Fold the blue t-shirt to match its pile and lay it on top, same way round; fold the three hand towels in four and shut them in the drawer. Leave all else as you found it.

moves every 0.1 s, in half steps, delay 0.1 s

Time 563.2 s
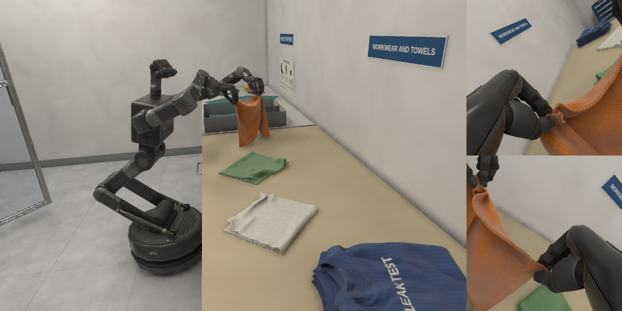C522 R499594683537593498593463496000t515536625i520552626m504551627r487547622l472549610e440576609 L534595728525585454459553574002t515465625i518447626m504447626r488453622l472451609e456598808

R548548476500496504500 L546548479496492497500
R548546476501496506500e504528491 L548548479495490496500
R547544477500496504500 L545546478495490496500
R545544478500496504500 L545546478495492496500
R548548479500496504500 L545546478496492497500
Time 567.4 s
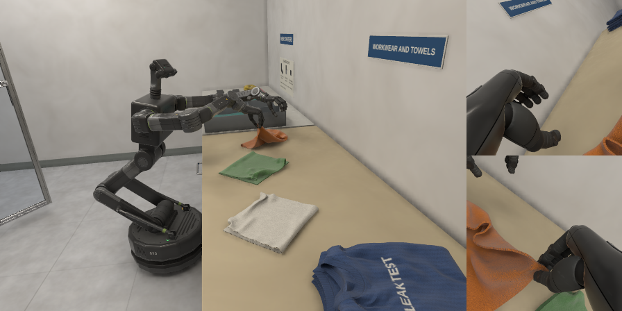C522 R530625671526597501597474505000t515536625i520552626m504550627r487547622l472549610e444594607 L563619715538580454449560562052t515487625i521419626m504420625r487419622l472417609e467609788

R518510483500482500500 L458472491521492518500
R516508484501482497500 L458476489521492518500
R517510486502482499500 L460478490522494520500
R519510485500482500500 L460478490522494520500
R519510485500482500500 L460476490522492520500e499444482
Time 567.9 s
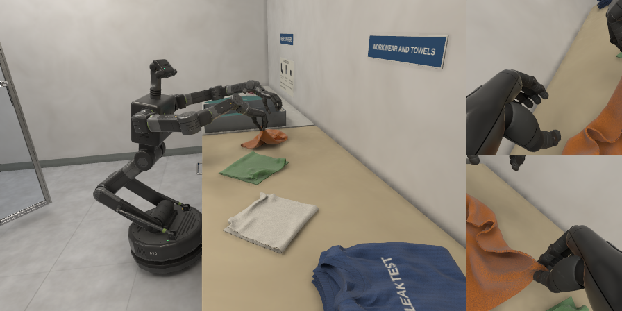C522 R535628667525597505595475520000t515536625i520552626m504550627r487547622l472549610e443597605 L553614714526593472437538568052t515487625i521419626m504420625r487419622l472417609e466595790

R517510486500482500500 L458480491520492519500e497450486
R516508487501484497500 L454498482515494515500e494466494
R515512490501488497500 L447526474509496509500
R514510492502490499500 L446538468506496506500
R512512493500490500500 L444540469506494506500
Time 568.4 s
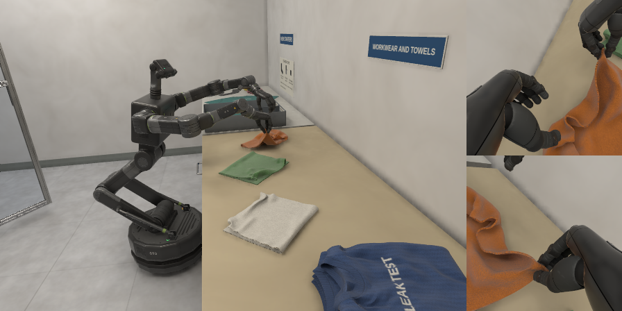C522 R540631664524597509591474532000t515536625i520552626m504550627r487547622l472549610e443600605 L541617709516597484430522568052t515487625i521419626m504420625r488419622l472417609e464588790

R512510493500490500500 L443540467506494506500
R511512492500490500500 L443538467506496506500
R512512493500490500500 L443540467506496506500
R512512493499488498500 L445540466507496508500
R512510493499488498500 L446540468507496508500
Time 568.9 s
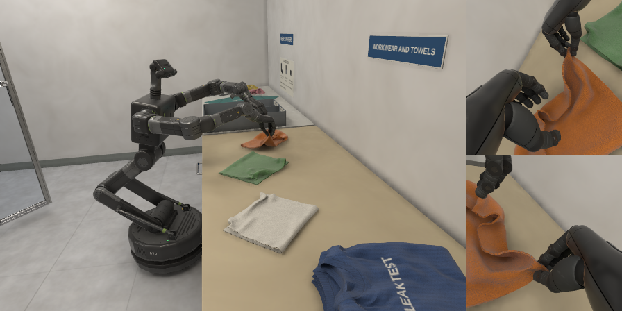C522 R544635663524597511588474541000t515536625i520552626m504550627r487547622l472549610e445603607 L527628701511599490426515565052t515487625i521419626m504420625r488419622l472417609e464587790

R511512492502490499500 L444538469506496506500e505492484
R512512493502490499500 L443540467506494506500
R512510493500490500500 L443538467506494506500
R512510493500490500500 L444540469506496506500
R512512493500490500500 L448536472506496506500
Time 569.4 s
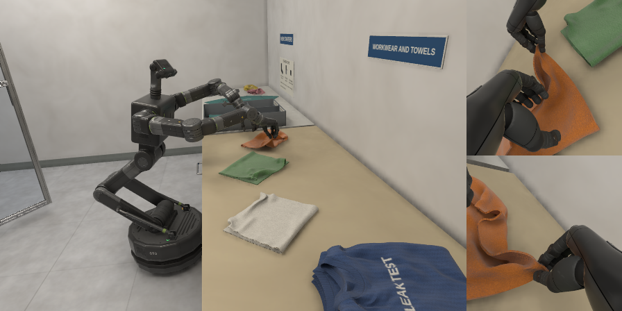C522 R547638661522597513583474549000t515537625i520552626m504550627r487547622l472549610e446607610 L514638693506600495422508562052t515487625i521419626m504420625r488419622l472417609e466586786

R507506496 L466524480
hold
hold
L496498502
R498498501
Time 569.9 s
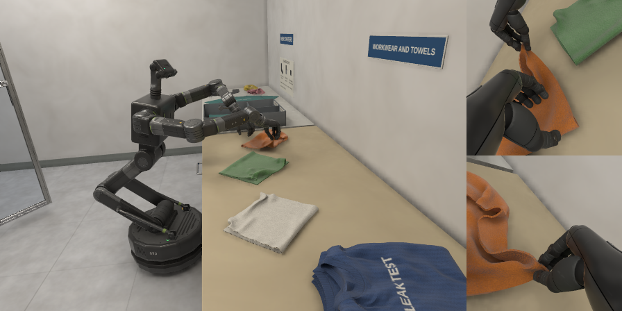C522 R549639660522596514582474551000t515537625i520552626m504550627r487547622l472549610e447608611 L509642690505600497421505561052t515487625i521419626m504420625r488419622l472417609e467587783

L498498501
hold
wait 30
L504520495500502500500
L511542487500506500500
L514556483500508500500
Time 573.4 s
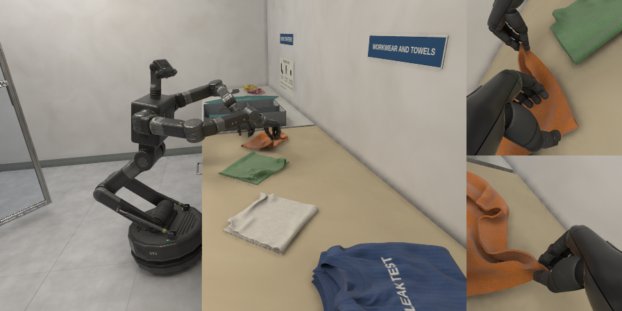C522 R549640660522596514582474551000t515537625i520552626m504550627r487547622l472549610e447608611 L510646689504600497422505563052t515487625i521419626m504420625r488419622l472417609e468589782

L515552485500506500500e511530478
L509542491e507522485
L501532497e504516491
L498528501
L498524501
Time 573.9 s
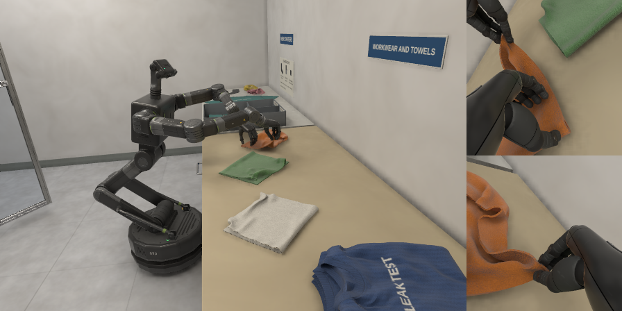C522 R549639660522596514582474551000t515537625i520552626m504550627r487547622l472549610e447608611 L513657687504600497424505565052t515487625i521419626m504420625r488419622l472417609e469595779

L498516501
hold
hold
L498506501
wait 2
Lt500496500i500504500m500504500r500504500l500504500
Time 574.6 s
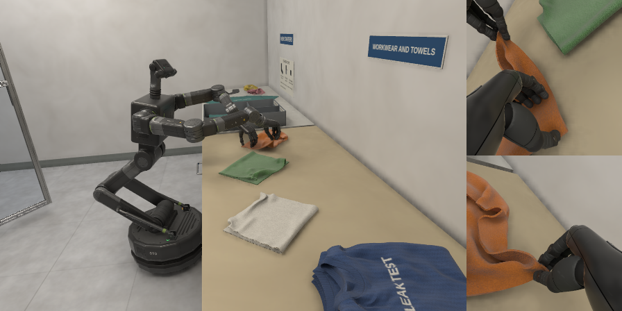C522 R549640660522596514582474551000t515537625i520552626m504550627r487547622l472549610e447608611 L513658687504600497424505565052t515487624i521419626m504420625r488419622l472417609e469596779

Lt500491500i500510500m500510500r500510500l500510500
Lt500488500i500512500m500512500r500512500l500512500
Lt501489500i500513500m500512500r500513500l500512500
Lt501489500i500511500m500511500r500506500l500510500
Lt501490500i500506500m500506500r500506500l500505500
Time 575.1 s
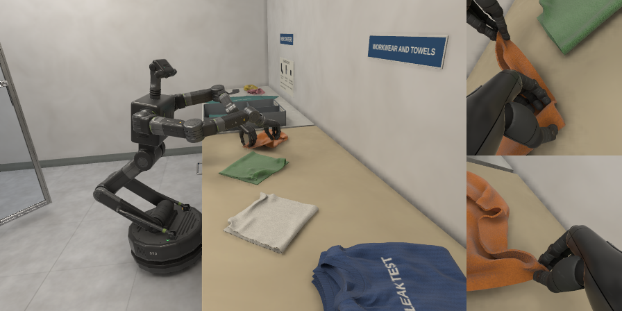C522 R549640660522596514582474551000t515537625i520552626m504550627r487547622l472549610e447608611 L513658687504600497424505565025t515475624i521435626m504435626r487435622l472433609e469596779

Lt501498499i500503499m500501499r500506500l500506500
Lt501490497i499509497m500504498r500509500l500508500
Lt502483495i499513496m500507498r500507500
Lt502480494i499514496m500508498
Lt501486495
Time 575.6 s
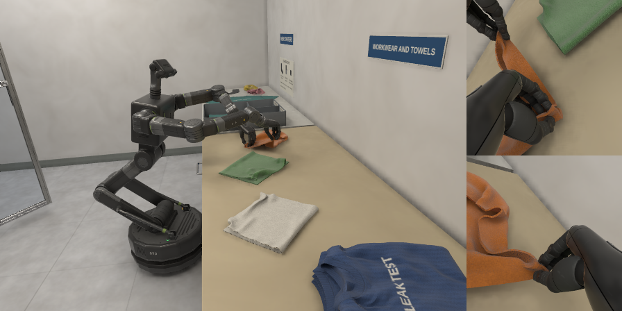C522 R549640660522596514582474551000t515537625i520552626m504550627r487547622l472549610e447608611 L513659687504600497424505565006t516463622i521442624m504441624r487444622l472443609e469596779

Lt501489496r500502499l500501500
Lt501491497i500509497l500502500
Lt500493498i500508498m501504499r500503500
Lt500496500i500507499m500503500
Lt500499500i500505499l500501500
Lt499500500r500502500l500502500
Lt499501500i500505499r500503500l500503500
Lt499501501i500504500
Lt499501501m501502500
Lt500501501i500503499
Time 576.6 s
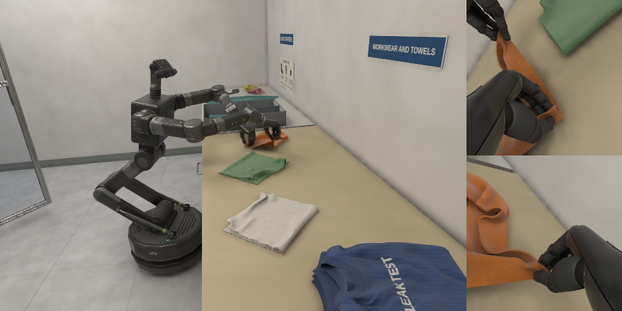C522 R549640660522596514582474551000t515537625i520552626m504550627r487547622l472549610e447608611 L513658687505600497424506565007t516465623i521443626m504443625r487449622l472448609e469596779

Li500503499m500502500
Lr500501499l501501500
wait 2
Lr500501500
hold
Lt499501500
hold
Lt499500500i499504499
Lt500494499i499507498m500503499
Lt501487496i499510497m501505498
Lt502480493i499514495m501507497
Lt502480493m501508497r500501500l500501500
Li499514495
Li499515494
